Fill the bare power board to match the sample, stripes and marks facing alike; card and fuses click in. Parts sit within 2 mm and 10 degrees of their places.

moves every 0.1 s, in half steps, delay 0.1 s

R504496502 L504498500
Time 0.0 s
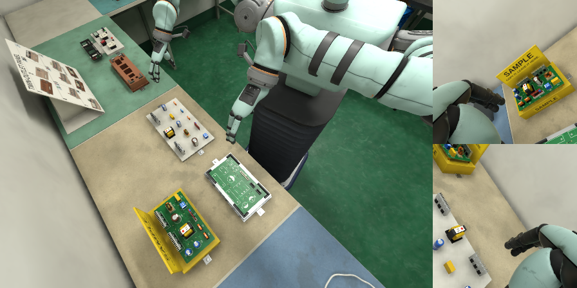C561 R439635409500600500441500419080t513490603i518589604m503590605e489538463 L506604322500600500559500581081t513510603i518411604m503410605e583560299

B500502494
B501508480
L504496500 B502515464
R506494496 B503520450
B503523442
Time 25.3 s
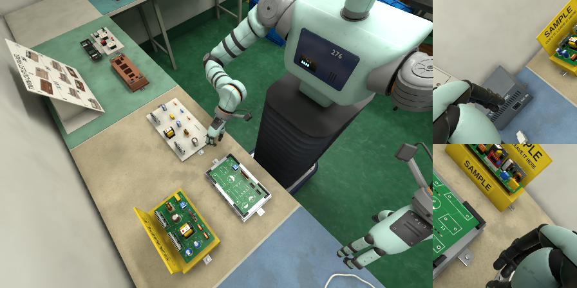C561 R486669350500600498424499435013t512526604i517552605m504552605e486647433 L556603257500600500579500562081t513510603i518411604m503410605e648570275

R434500583500504502500
R436502583500502502500
R435500581500502502500
R435500581500502502500
R437500581500502502500
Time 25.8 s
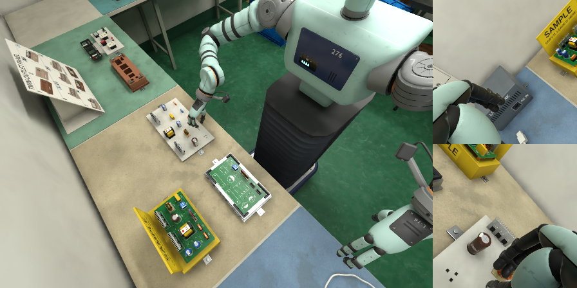C561 R467670372499600497423497437013t512526604i517552605m504552605e485637461 L556603257500600500579500562081t513510603i518411604m503410605e648570275

R439504578499502504500
R450520563
R467534544
R483536521
R497528505
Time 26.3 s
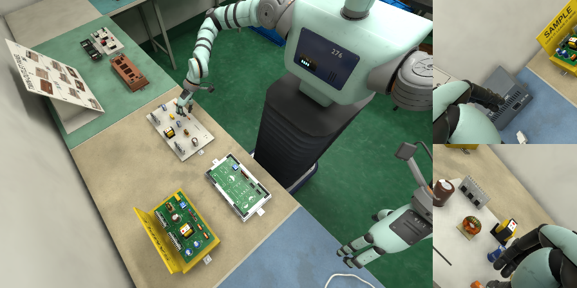C561 R454675389497600497422496437013t512526604i517552605m504552605e490627478 L556603257500600500579500562081t513510603i518411604m503410605e648570275

R502514500
hold
hold
R502498502
R502500502
R504506501
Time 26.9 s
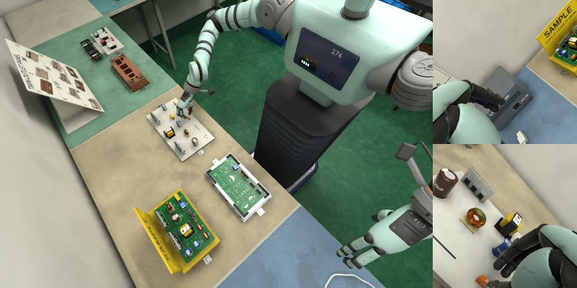C561 R454679389497600497422496437013t512526604i517552605m504552605e491629478 L556603257500600500579500562081t513510603i518411604m503410605e648570275

R506514501t500502500i500497500m500497500
R504518503t500504500i500495500m500495500
R502516502i500495500m500495500
R502508500t500504501i500494500m500495500
Rt500503500i500494500m500495500
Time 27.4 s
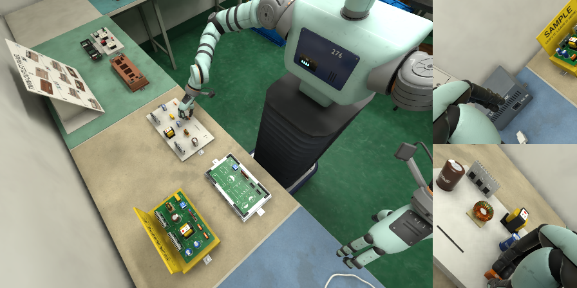C561 R454683389497600497422496437007t512529604i517548606m504548605e492632477 L556603257500600500579500562081t513510603i518411604m503410605e648570275

Rt500504500i500494500m500495500
Rt500503499i500497499m500499499
R502498502t501508497i500495497m500498498
R502496502t502513495i499493496m500497497
R502486502t502514495i499493496
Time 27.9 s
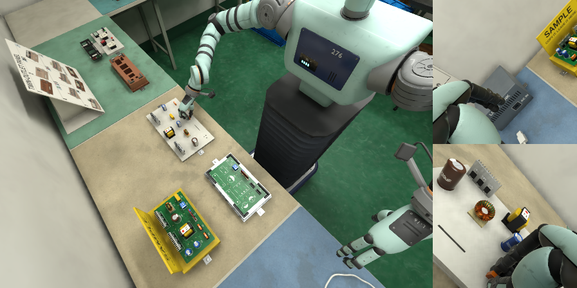C561 R454683389497600497422496437002t512530605i518544606m504545605e493632477 L556603257500600500579500562081t513510603i518411604m503410605e648570275

R502470502
R502450500m500497499
R507436493
R524444474
R539460451
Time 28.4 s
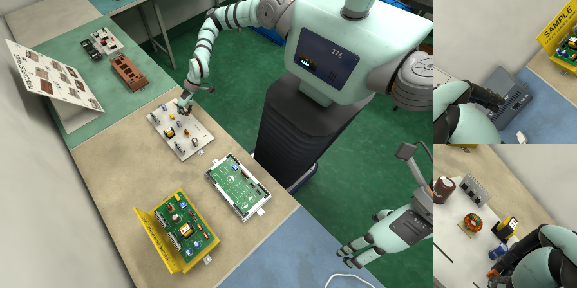C561 R455673389497600497422495437001t513532604i517545605m503545605e490627478 L556603257500600500579500562081t513510603i518411604m503410605e648570275

R552478435
R560492426t501511496
R562496423
R564496423
R564496423
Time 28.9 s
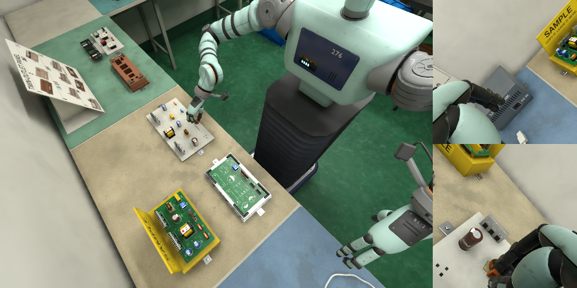C561 R469668371497600497422496438001t512532604i517545605m503546605e485637461 L556603257500600500579500562081t513510603i518411604m503410605e648570275

R564496423
R562498423
R562498425e516528401
R564496425e520522402
R562496425e528518404
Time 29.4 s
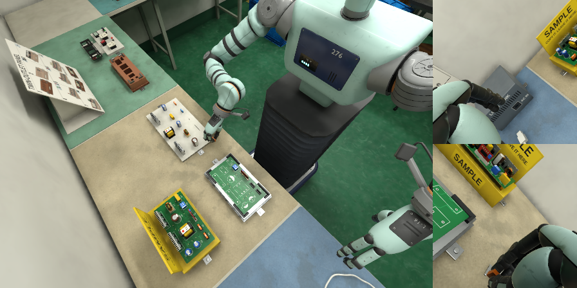C561 R486668348497600497422496438001t512532604i517545605m503546605e487648433 L556603257500600500579500562081t513510603i518411604m503410605e648570275

R562498425e535514407
R564498425e538508412
R564496427e538500414
R562496427e539494418
R562498425e541488420
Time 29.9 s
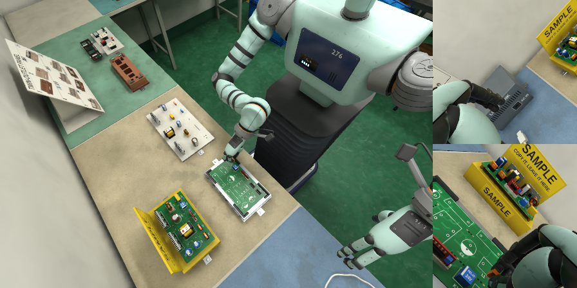C561 R505668324496600498422496438001t512532604i517545605m503546605e499651403 L556603257500600500579500562081t513510603i518411604m503410605e648570275

R559498428498500500500e539482426
R549510440e532482441
R538522455e522484460
R519526477e510492482
R503524496e500498500
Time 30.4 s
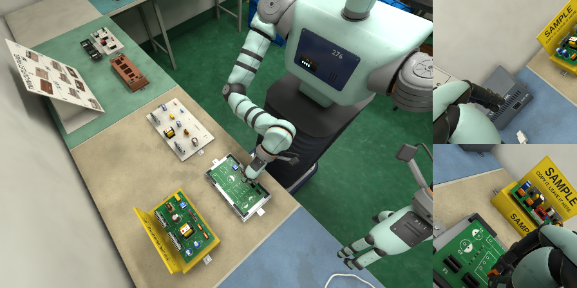C561 R518671307496600498422496438001t512532604i517545605m503546605e507647389 L556603257500600500579500562081t513510603i518411604m503410605e648570275

R499514504e497500504
Re498500502
R499498504
hold
R499498504
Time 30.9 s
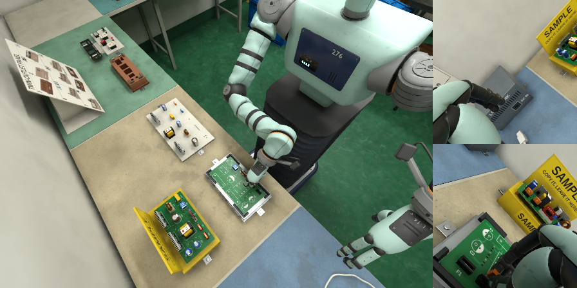C561 R519675307497600497422496438001t512532604i517545605m503546605e507647389 L556603257500600500579500562081t513510603i518411604m503410605e648570275

R499502504504502499500
R498506502509502498500
R500506502506502499500
R502504502t500510497m500495498
R500506502
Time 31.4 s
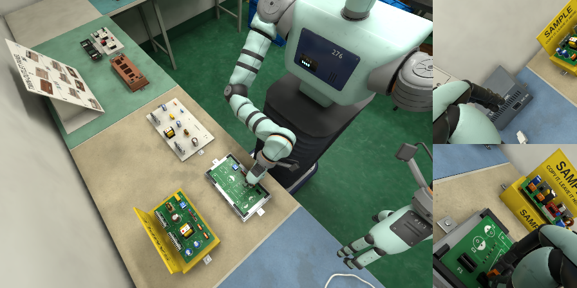C561 R519676307498600501421499439001t512532604i517545605m503546605e508647388 L556603257500600500579500562081t513510603i518411604m503410605e648570275

R499508504
hold
hold
hold
R500506502t502518492i500488495m501494496
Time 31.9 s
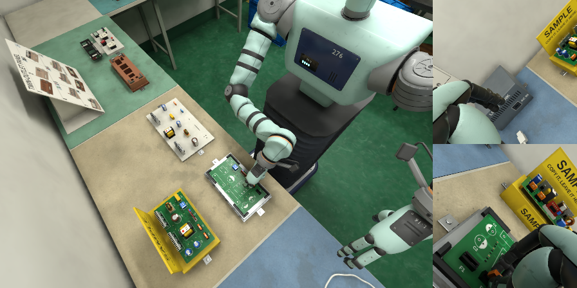C561 R519677307497600501421499439001t512531604i517544605m503545605e508647388 L556603257500600500579500562081t513510603i518411604m503410605e648570275

R500508502t503525488i499484492m501492495
R501512504
R499516504t503525488
R500516502
hold
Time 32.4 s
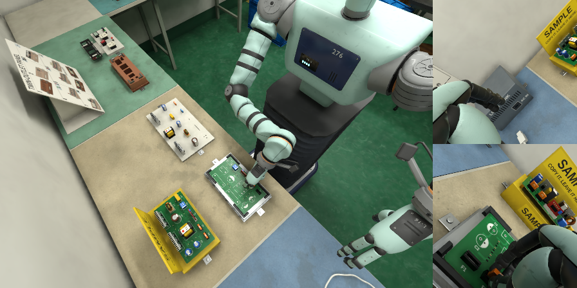C561 R519678307497600501421499439000t512532604i519544605m504544604e508647388 L556603257500600500579500562081t513510603i518411604m503410605e648570275

R501506504
R501500504
R500496502
R500492502
R501492504
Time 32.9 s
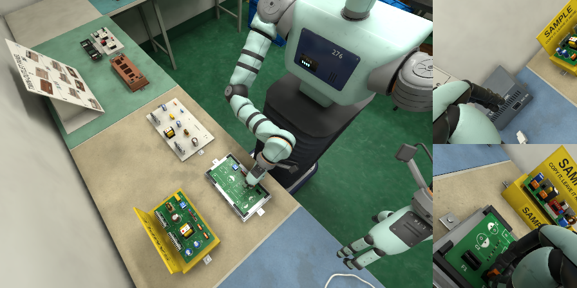C561 R518678307497600502421499439000t512532604i519543605m504545604e508648388 L556603257500600500579500562081t513510603i518411604m503410605e648570275

hold
hold
hold
hold
Rt503520492i497488495m500494498
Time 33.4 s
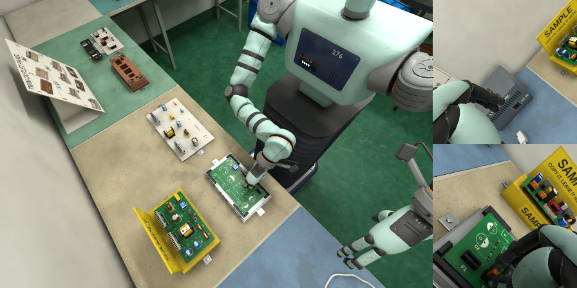C561 R519678307497600502421499439000t512532604i519544605m504545604e508648389 L556603257500600500579500562081t513510603i518411604m503410605e648570275

R500498502t501507498i499496498m500498499
R500500502t500499500i501500500m500501500
Rt500498500i502501500
Rt500498500i501501500m500502500
Rt500498500i501502500m500502500
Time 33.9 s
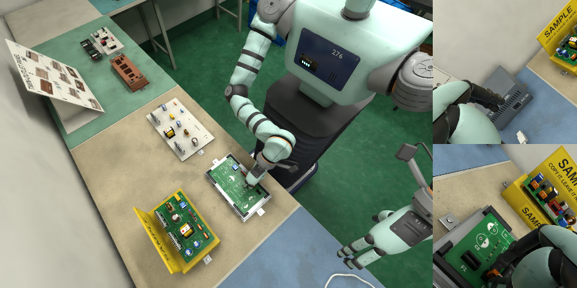C561 R518678307497600501421499439003t512530604i519545605m504546605e508648389 L556603257500600500579500562081t513510603i518411604m503410605e648570275

Rt500497500i501504500m500504500
hold
Ri499504500m500503500
R501494504
R501482504i498502500m500502500
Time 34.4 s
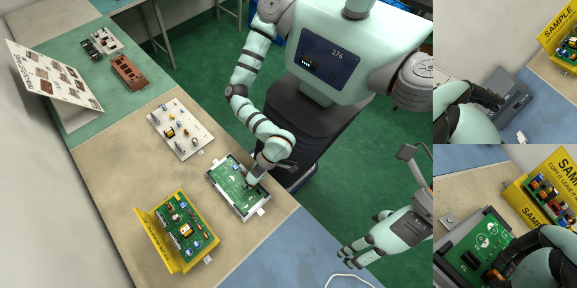C561 R518678307497600502421499439010t512527604i520550605m504550605e508648389 L556603257500600500579500562081t513510603i518411604m503410605e648570275

R497470505t501500500i499502500e495492495
R483462523e484498511
R466460546e475510532
R450474567e466518556
R437490581500500500500e456518577
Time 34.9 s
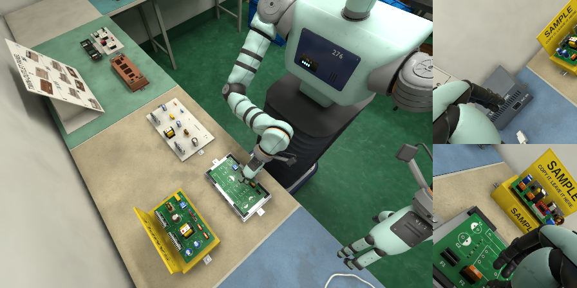C561 R515671312497600501421499439013t513527604i518552605m504552605e505648392 L556603257500600500579500562081t513510603i518411604m503410605e648570275

R434498587e452514586
R433500589500500500500e455506591
R434498587500500502500e457498593
R434498587e458490596
R433500589500500500500e461484600
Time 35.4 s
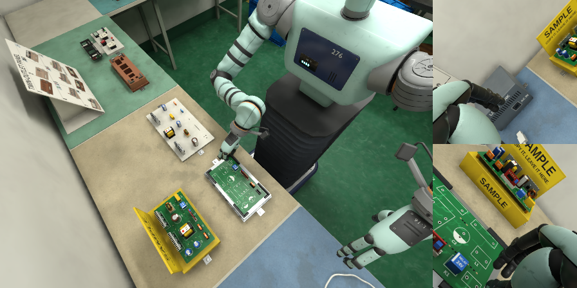C561 R495670337497600499421497438013t513527604i518552605m504552605e491650422 L556603257500600500579500562081t513510603i518411604m503410605e648570275

R434498587
R432498586
R434498587500500500500
R434498587
R434498587
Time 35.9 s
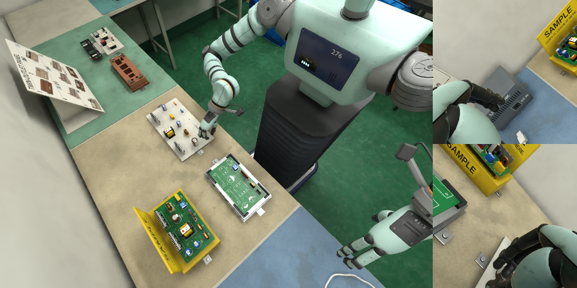C561 R478670358497600499422497438013t513527604i518552605m504552605e485644446 L556603257500600500579500562081t513510603i518411604m503410605e648570275

R434498587
R436498585498500502500e506438593
R436498585e511434586
R434498585
R434498585
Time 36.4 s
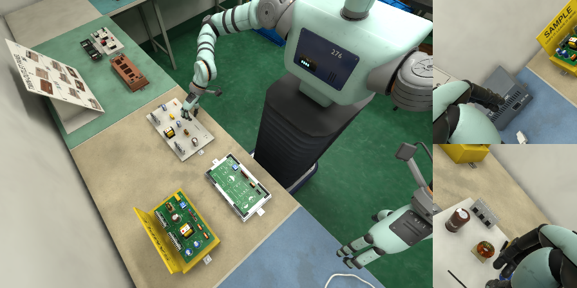C561 R460670382497600498422496438013t513527604i518552605m504552605e487628473 L556603257500600500579500562081t513510603i518411604m503410605e648570275

R434498585
R436498585498500500500
R438500583
R450516567
R464532548
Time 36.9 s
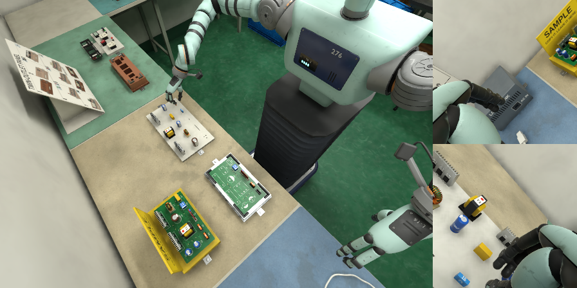C561 R441670406497600497422496438013t513527604i518552605m504552605e492610487 L556603257500600500579500562081t513510603i518411604m503410605e648570275

R481534525
R496530507
R502516500
hold
hold
